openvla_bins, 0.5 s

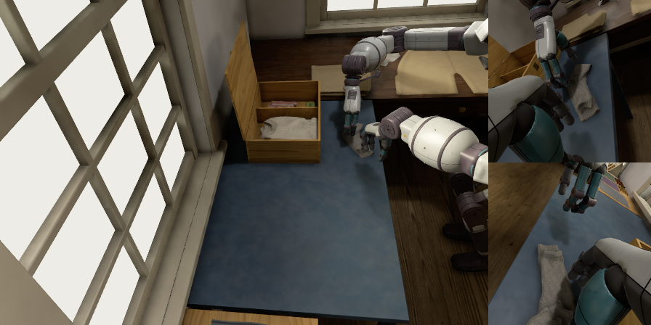R 474 -169 1731, 14 69 71, -32 71 -63, 87, tips 21 5 154, 30 112 155, 6 112 155. L 504 -43 1521, 11 73 67, 35 61 -72, 50, tips 21 -23 153, 30 -94 154, 5 -93 154. Base. Camera 1156, -11 -73 -67

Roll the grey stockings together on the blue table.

132 119 142 124 152 154 198 128 128 128 128 128 128 128 128 128 128 128 128 128 128 128 108 128 128 128 128 128 128 128 128 128 128 128 128
